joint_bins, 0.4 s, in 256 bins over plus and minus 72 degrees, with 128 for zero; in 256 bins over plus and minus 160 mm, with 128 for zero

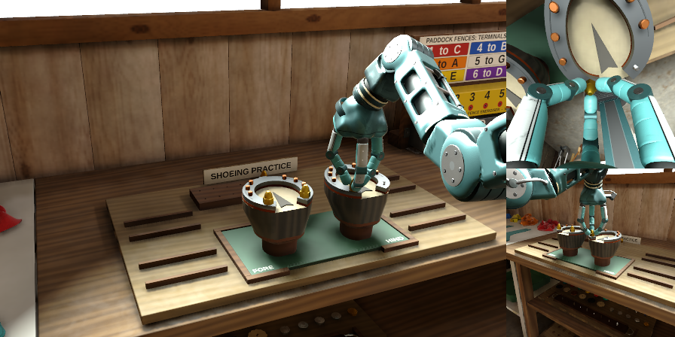R joints 8 47 70 29 -88 137, 650 -23 1033, 0 0 -100, -75 -66 0, 16, tips 0 -16 152, 14 8 152, -15 8 152. Torso joints 754. Base. Camera -138 412 1417, 89 -26 -38, -28 -96 0

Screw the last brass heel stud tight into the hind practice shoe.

128 128 129 128 127 128 50 128 123 129 132 130 128 125 130 128 128 128 128 128
